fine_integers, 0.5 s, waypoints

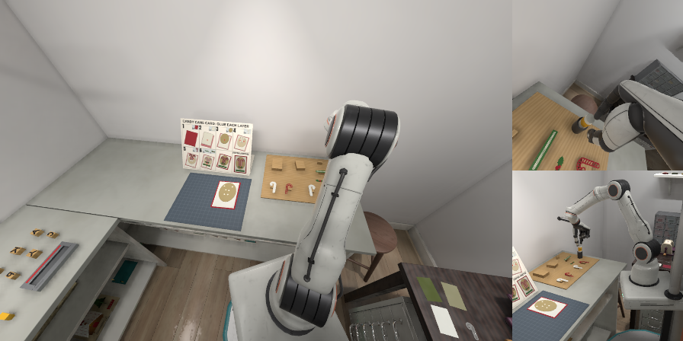R 473 -483 943, 2 0 -100, -43 -90 -1, 13, tips 22 42 176, 22 90 178, 9 62 105, -14 57 94, -30 55 85. Base. Camera 18 132 1566, 66 -20 -72, -29 -96 0
47299,-48319,94328,-30631,6903,-263,1277,2156,4220,17624,2185,9031,17801,921,6222,10537,-1392,5682,9383,-3005,5528,8454,0,0,0

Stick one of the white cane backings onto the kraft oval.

47531,-45035,94521,-31063,-3355,-1022,538,2144,4787,17620,2203,8158,17719,921,6205,10359,-1393,5684,9299,-3041,5620,8384,22,8,4
